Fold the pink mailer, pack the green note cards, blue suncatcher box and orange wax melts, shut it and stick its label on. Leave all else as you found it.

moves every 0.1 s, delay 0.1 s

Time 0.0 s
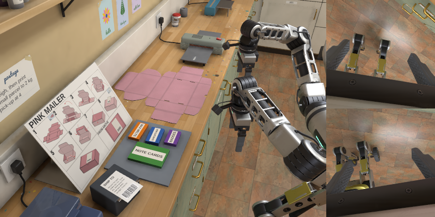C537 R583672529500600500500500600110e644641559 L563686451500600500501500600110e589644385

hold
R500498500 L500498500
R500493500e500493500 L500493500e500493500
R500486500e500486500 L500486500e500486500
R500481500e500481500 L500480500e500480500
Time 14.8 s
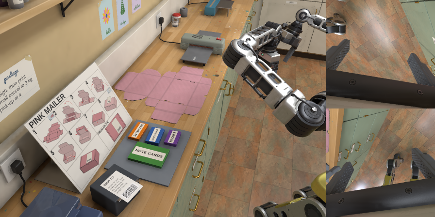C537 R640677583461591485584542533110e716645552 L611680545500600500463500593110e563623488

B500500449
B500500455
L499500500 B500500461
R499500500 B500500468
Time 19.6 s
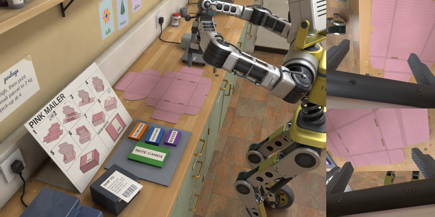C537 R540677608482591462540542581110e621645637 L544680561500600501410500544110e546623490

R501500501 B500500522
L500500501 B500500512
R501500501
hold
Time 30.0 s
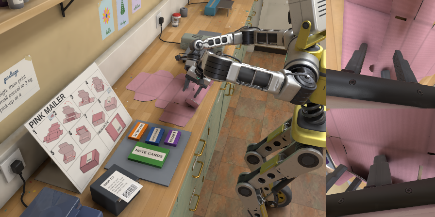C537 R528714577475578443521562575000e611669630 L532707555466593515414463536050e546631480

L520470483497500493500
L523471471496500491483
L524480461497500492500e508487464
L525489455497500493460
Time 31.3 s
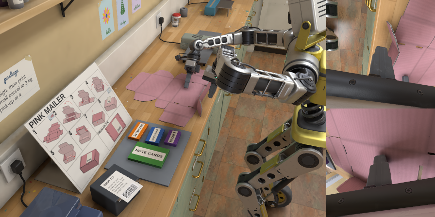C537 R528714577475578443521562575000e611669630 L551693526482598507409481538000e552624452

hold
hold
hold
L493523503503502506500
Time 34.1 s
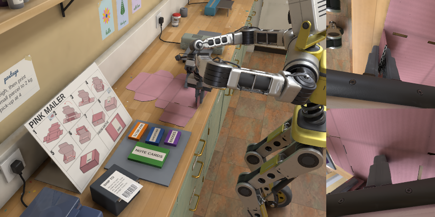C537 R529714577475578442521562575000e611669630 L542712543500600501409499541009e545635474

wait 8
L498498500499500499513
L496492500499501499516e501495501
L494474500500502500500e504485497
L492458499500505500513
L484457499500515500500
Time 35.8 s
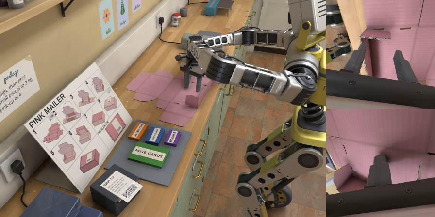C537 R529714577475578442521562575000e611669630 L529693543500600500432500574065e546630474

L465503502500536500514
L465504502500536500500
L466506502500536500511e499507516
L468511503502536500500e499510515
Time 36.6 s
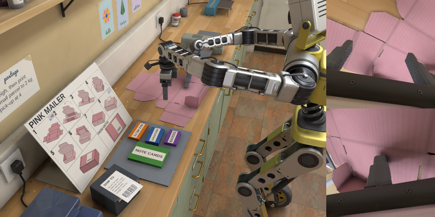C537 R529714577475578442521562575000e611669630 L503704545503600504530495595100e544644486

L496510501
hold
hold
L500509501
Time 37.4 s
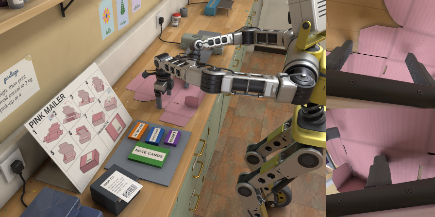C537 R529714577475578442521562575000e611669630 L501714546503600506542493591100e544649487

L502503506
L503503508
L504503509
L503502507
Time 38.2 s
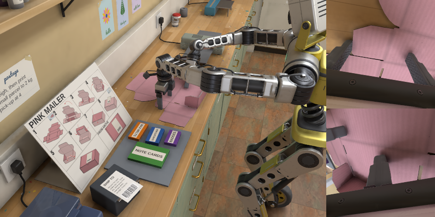C537 R529714577475578443521562575000e611669630 L502715548502600505541495591101e544649489

L504483509508500496500
L504484509507500497500
L505486509506500497500
L504492508
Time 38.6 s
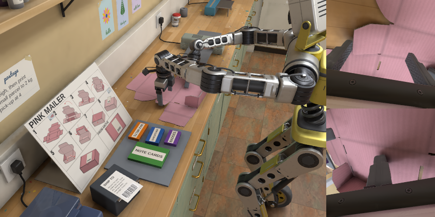C537 R529714577475578443521562575000e611669630 L503708550505599513541486590101e544647486

L503499505
L499507497499501500500
L496513491497501501500
L496519490495500502500
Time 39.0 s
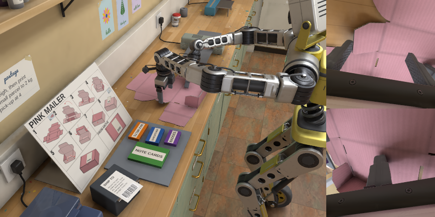C537 R529714577475578443521562575000e611669630 L503707550506599513542486590100e544647486

L496520493495499502500
L499516499497500501500
L500510503498500500500
L502505506
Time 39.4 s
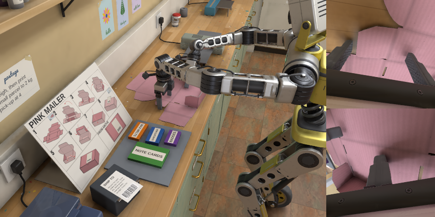C537 R529714577475578443521562575000e611669630 L502715547503600507542492590100e544650487

L503503508501500500500
L504497509504501498500
L503490507507501497500
L502483505509500496500
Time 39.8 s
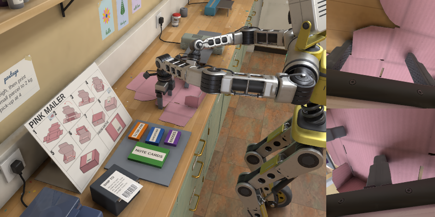C537 R529714577475578443521562575000e611669630 L503714549504600508542491591100e544649487

L502479507511500495500
L504477510512500494500
L505476512512500495500
L506477515512501495500
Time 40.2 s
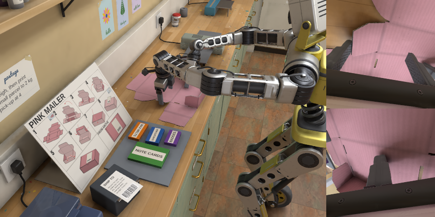C537 R529714577475578443521562575000e611669630 L504707551509597521540477589100e544648484

L507480517512501494500
L506488516511500494500
L505497513511499495481
L504507509511500495500
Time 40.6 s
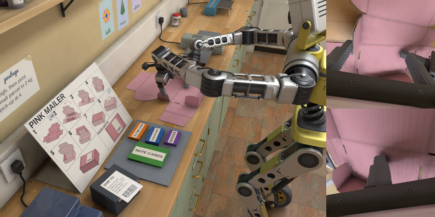C537 R529714577475578443521562575000e611669630 L507698557517591537539460583100e543648482

L502515507509500496460
L503520509505500497467
L504522511502500499481e501509506
L504522510
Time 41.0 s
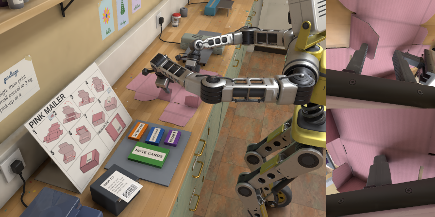C537 R529714577475578443521562575000e611669630 L508703561522585548536447577048e543654480

L503519507
L501514503
L500508502
hold
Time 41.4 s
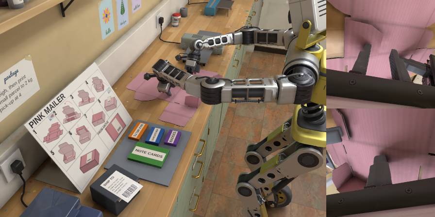C537 R529714577475578443521562575000e611669630 L510711564522585548536447577035e544657483

hold
hold
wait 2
L499497499498500500500
L500491497496501501500
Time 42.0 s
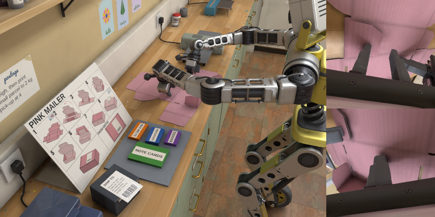C537 R529714577475578443521562575000e611669630 L510711564522585548536447577035e544657483

L507491492496501502500
L516497487495500503487
L521502485495500502500
L521505486495500502480
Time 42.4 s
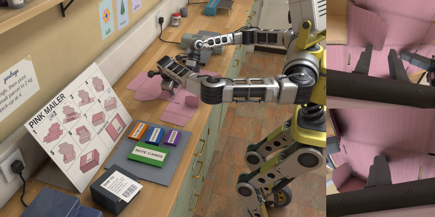C537 R529714577475578443521562575000e611669630 L514708560519589542538454580022e543653479

L516513488494500502500
L511519492494500502490
L506518496496500501500
L501512499
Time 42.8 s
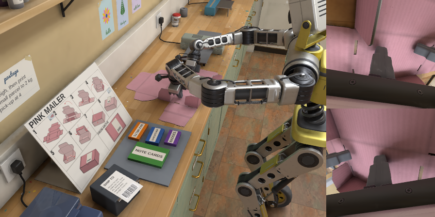C537 R529714577475578443521562575000e611669630 L521714556516593534539462584000e543653473

L499508500
L499509500
L499509500
hold
hold
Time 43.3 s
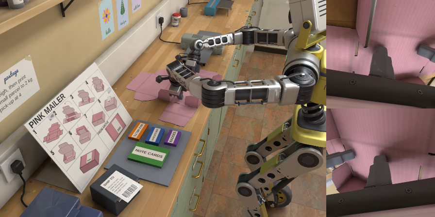C537 R529714577475578443521562575000e611669630 L521715556516593535539462584000e543654473

R504488508503507492500
R508468516506516485500
R511457519507523483500
R517461516507527483500
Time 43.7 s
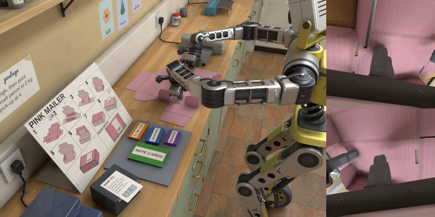C537 R532703582478585453546552572000e611660633 L521715556516593534539462584000e543654473

R524472510507530484500
R530484504507532485500
R533493499506533487500
R534497497506534488500
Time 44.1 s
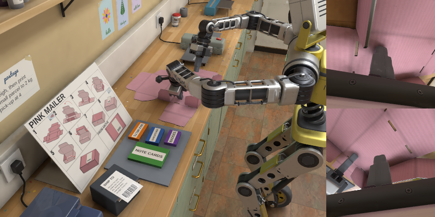C537 R543695584479593470579534550000e615651637 L521715556516593534539462584000e543654473

R535499496506534490500
R535499496506535492500
R536498496506536494500
R536498496506536496500
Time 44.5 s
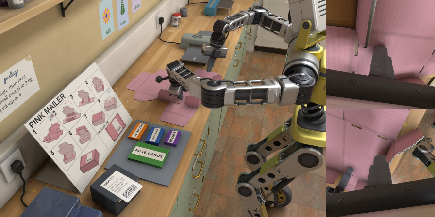C537 R558694583481598489598520506000e619645640 L521715556516593534539462584000e543654473

R535499497507536498500e501483498
R533499497506533498500 Le500500501
R520499498504521499500
hold
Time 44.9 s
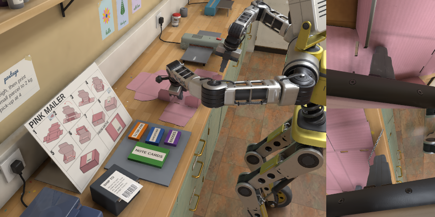C537 R573693581482598508589520460000e620638639 L521715556516592534539462584000e543653473

R499501500
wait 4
R498501500
hold
hold
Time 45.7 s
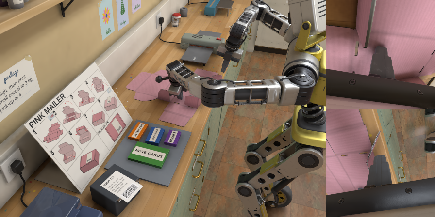C537 R573693581483598508589519459000e619638639 L521715556516593534539462584000e543653473

hold
R496523498503501506500
R495545496505501511500
R497549501503500508500
R496540511501499503500
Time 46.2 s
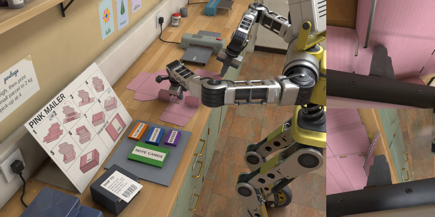C537 R572702580475596512587528459000e617642638 L521715556516592534539462584000e543653473

R491526520
R486513525500500500520
R484504522499500498500
R484500516498500496540
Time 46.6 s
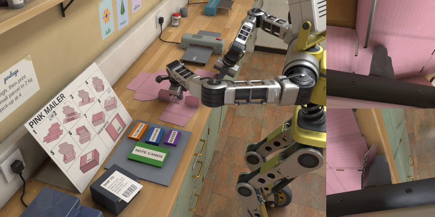C537 R569714587472595513586531460000e620648641 L521715556516593534539462584000e543653473

R484497507497500493526
R484495498495500489519
R482494487494500487500
R481495478493500486500e472498478
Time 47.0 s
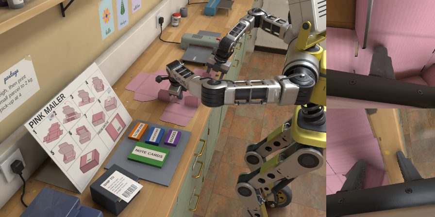C537 R562713591483598508589519459059e619648640 L521715556516592535539462584000e543653473

R483499471494500489500e471499475
R487502469496500493493
R492503474499500496500
R498502482500500499476
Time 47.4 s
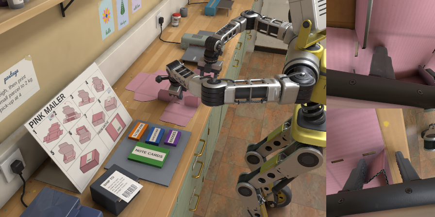C537 R555712578500600500591500458052e605648628 L521715556516592535539462584000e543652473

R502500490500500500500
R504500495
R503501498
R501501500
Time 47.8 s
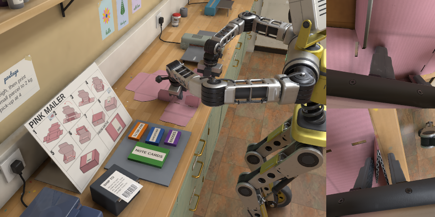C537 R556712574500600500591500458028e604648627 L521715556516592535539462584000e543652473

hold
R499501501500500500472
hold
hold
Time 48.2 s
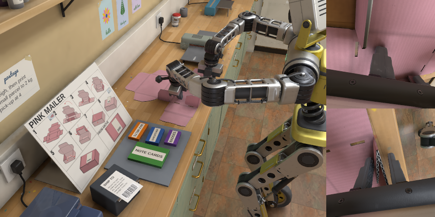C537 R556712574500600500591501458014e605648627 L521715556516592535539462584000e543652473

hold
hold
hold
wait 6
R499498502500499499513
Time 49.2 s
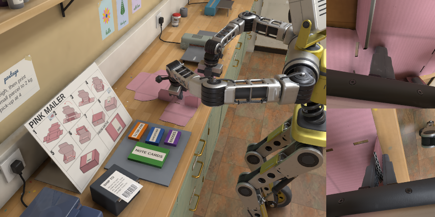C537 R556712574499600500590501457009e605648627 L521715556516592535539462584000e543652473

R497492504500499499516
R495474506499498499500
R495459507499495500513
R490458513500485500500
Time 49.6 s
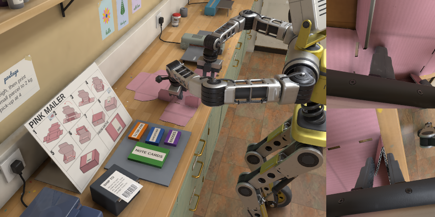C537 R555702576500600500592500461038e606643628 L521715556516592535539462584000e543652473

R483468520501474500514
R477483525500468499500 L500509499
R475495525500466499515
R475502525500464500500
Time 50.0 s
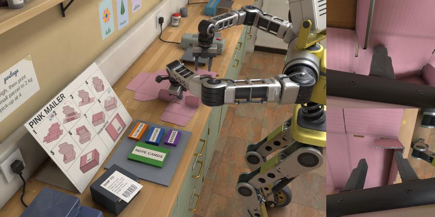C537 R548693585500600500600500497065e606640627 L521715556516592535539462584000e543652473

R475503525500464501513
R475504525500464501500
R475505524500464501512
R476511523499464501500
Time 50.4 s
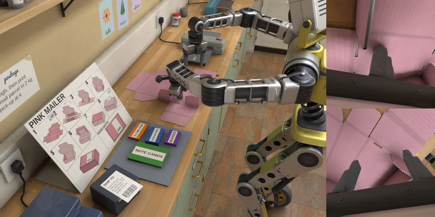C537 R537694595500600499588500548092e603642625 L521715556516592535539462584000e543652473

R477520521499464502508
R478532517498465503500
R481539513496468504500
R488528507497480503500
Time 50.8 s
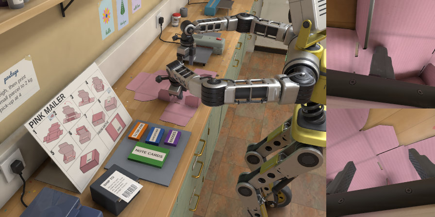C537 R528704603498600496552505585100e600647621 L521715556516592535539462584000e543652473

hold
R498501500
hold
R499501501500500500500
hold
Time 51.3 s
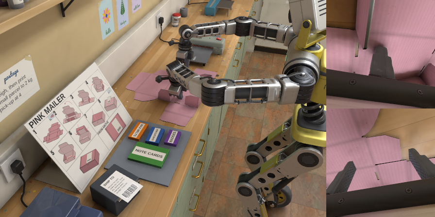C537 R526709605497600494542507591100e599651619 L521715556516592535539462584000e543652473

R500502500
R499509499
R498517498
R498519498
R499516499
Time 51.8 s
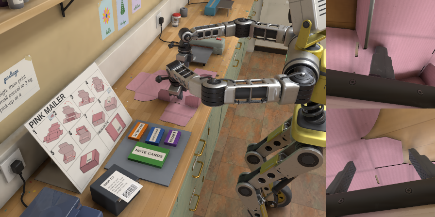C537 R526713604497600494542507591100e599653619 L521715556516592535539462584000e543652473

R498510497
R497504495
R496504492
R495504490
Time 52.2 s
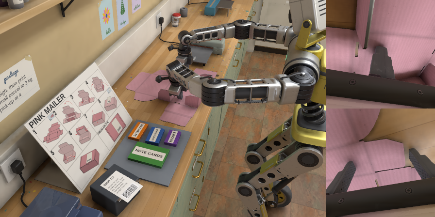C537 R525715603497600495542505591101e598655617 L521715556516592535539462584000e543652473

R495503491
R496501493
R497497495
R497493494496499502500
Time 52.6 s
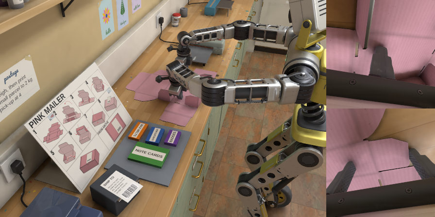C537 R525715602498600496542505591101e597655615 L521715556516592535539462584000e543652473

R496487492494499503500
R496483491492500503500
R496483490493500503500
R496487490494500502500
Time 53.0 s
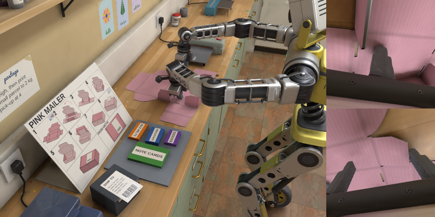C537 R524710601495599489542512590101e598653618 L521715556516593535539462584000e543652473

R497492491495500502500
R498499494497499501500
R501507502500499499500
R504514508503500498500
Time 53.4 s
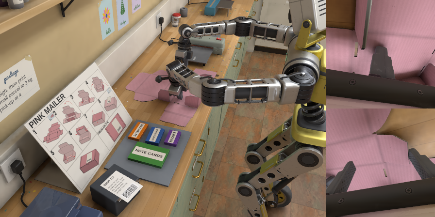C537 R524708601494599487541515590100e598652619 L521715556516593535539462584000e543652473

R504519509505500498500
R503520507505500498500
R500516502503500498500
R498510498
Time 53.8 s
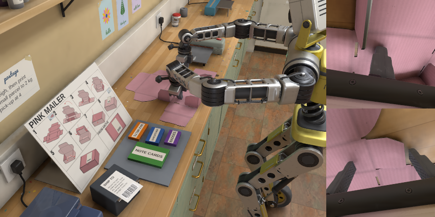C537 R525715603497600493541507591100e598655618 L521715556516592535539462584000e543652473

R497505495
R496503492
R495498491496500501500
R496492493493500503500
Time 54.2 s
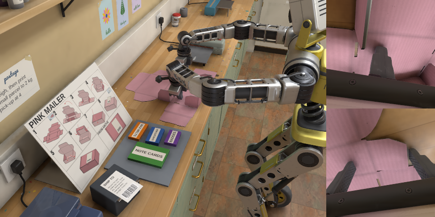C537 R525715602497600494541506591100e597655616 L521715556516593535539462584000e543652473

R497484495490500505500
R496479493489500505500
R495476491488500505500
R494475488488500506500
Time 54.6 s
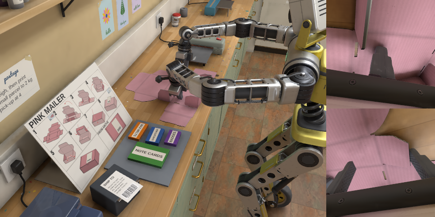C537 R524708600492598482541520589100e599654620 L521715556516593535539462584000e543652473

R492477485488500506500
R491480483488499505500
R492488485488500505500
R493496488489500505480
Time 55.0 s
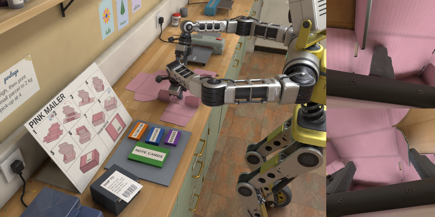C537 R521699594484592465538539584100e601653622 L521715556516592535539462584000e543652473

R495507492490500505500
R496515493491500504460
R496521492494500502500
R494522489498500501485
